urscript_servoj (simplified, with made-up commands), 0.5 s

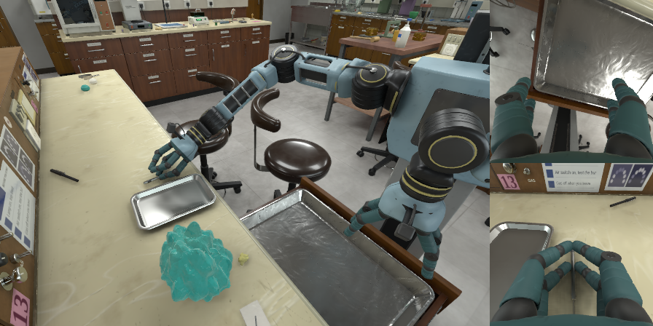R joints 58 99 -83 90 -136 4 -37, 515 -637 828, 86 -22 -47, -24 -97 1, 0, tips 19 -4 131, 19 8 131, -19 12 132, -19 -8 131. L joints 93 6 -83 90 -87 97 -6, 406 -60 883, 0 0 -100, 0 -100 0, 112, tips 19 66 131, 19 -66 131, -19 -66 131, -19 66 131. Torso joints 558. Camera 781 -101 1263, -63 -50 -60, -63 78 1
right: servoj([1.0074, 1.7323, -1.4526, 1.5695, -2.3716, 0.0785, -0.6514])
right: rq_move(255)
right: set_thumb([0.019, -0.004, 0.131])
right: set_index([0.019, 0.008, 0.131])
right: set_middle([-0.019, 0.012, 0.132])
right: set_ring([-0.019, -0.008, 0.131])
left: servoj([1.6294, 0.1076, -1.4564, 1.5641, -1.5126, 1.6920, -0.1067])
left: rq_move(0)
left: set_thumb([0.019, 0.066, 0.131])
left: set_index([0.019, -0.066, 0.131])
left: set_middle([-0.019, -0.066, 0.131])
left: set_ring([-0.019, 0.066, 0.131])
set_torso([0.558])

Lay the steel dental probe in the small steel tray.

right: servoj([0.9195, 1.7664, -1.3069, 1.6467, -2.2772, 0.1542, -0.7222])
right: set_thumb([0.019, -0.002, 0.130])
right: set_index([0.019, 0.004, 0.129])
right: set_middle([-0.019, 0.004, 0.129])
right: set_ring([-0.019, -0.003, 0.129])
left: servoj([1.6297, 0.1091, -1.4558, 1.5667, -1.5123, 1.6921, -0.1056])
